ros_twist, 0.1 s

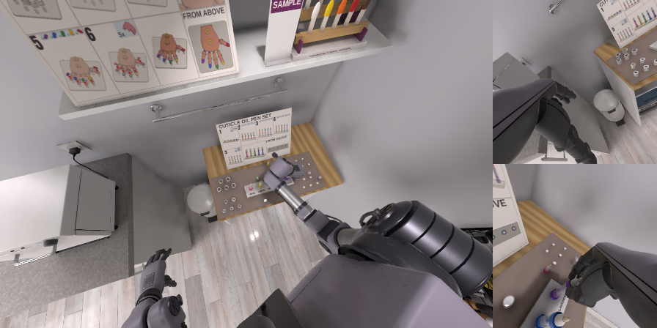R 299 -420 123, 2 1 -100, -36 -93 -1, 11, tips 15 34 124, 22 61 125, 5 59 124, -12 43 55, -28 41 51. L 301 260 230, 0 0 -100, -97 26 0, 96, tips 15 12 123, 26 -105 124, 5 -106 125, -16 -106 122, -40 -102 103. Base. Camera 206 -37 960, 31 -25 -92, -63 -78 0

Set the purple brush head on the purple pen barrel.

right_twist: {linear: {x: -0.008, y: 0.005, z: 0.000}, angular: {x: -0.04, y: 0.06, z: -0.25}}
right_gripper: {position: 0.012}
right_thumb: {thumb_x: 0.000, thumb_y: 0.000, thumb_z: 0.000}
right_index: {index_x: 0.000, index_y: 0.000, index_z: 0.000}
right_middle: {middle_x: 0.000, middle_y: 0.000, middle_z: 0.000}
right_ring: {ring_x: 0.000, ring_y: 0.000, ring_z: 0.000}
right_little: {little_x: 0.000, little_y: 0.000, little_z: 0.000}
left_twist: {linear: {x: 0.000, y: 0.000, z: 0.000}, angular: {x: 0.00, y: 0.00, z: 0.00}}
left_gripper: {position: 0.096}
left_thumb: {thumb_x: 0.000, thumb_y: 0.000, thumb_z: 0.000}
left_index: {index_x: 0.000, index_y: 0.000, index_z: 0.000}
left_middle: {middle_x: 0.000, middle_y: 0.000, middle_z: 0.000}
left_ring: {ring_x: 0.000, ring_y: 0.000, ring_z: 0.000}
left_little: {little_x: 0.000, little_y: 0.000, little_z: 0.000}
cmd_vel: {linear: {x: 0.000, y: 0.000}, angular: {z: 0.00}}
